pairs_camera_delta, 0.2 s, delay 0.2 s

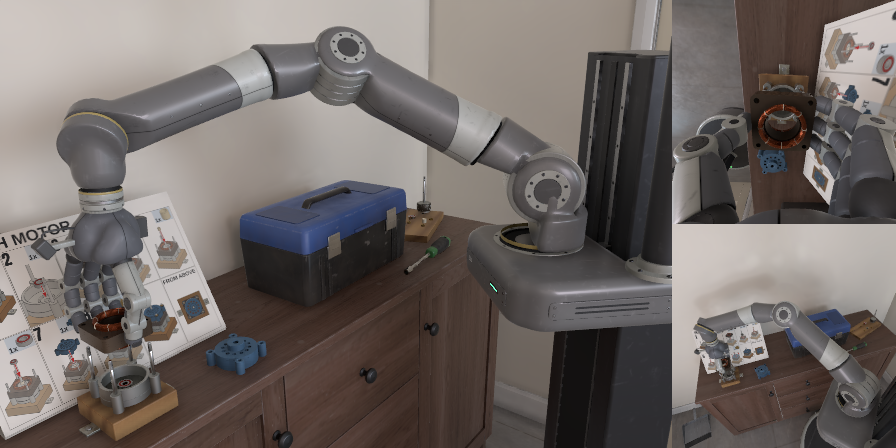R -335 147 872, -1 96 26, -76 -18 62, 75, tips 0 -52 176, 30 46 178, 0 46 178, -30 46 178. Base. Camera 555, -3 -95 -31

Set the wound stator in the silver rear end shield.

position x=+1 y=+12 z=+5 rotation rx=-0.1 ry=-0.1 rz=+0.2 grip=-15 thumb thumb_x=+0 thumb_y=+26 thumb_z=-4 index index_x=+0 index_y=-14 index_z=-2 middle middle_x=+0 middle_y=-14 middle_z=-2 ring ring_x=+0 ring_y=-14 ring_z=-2 | base forward=+0 left=+0 turn_left=+0.0
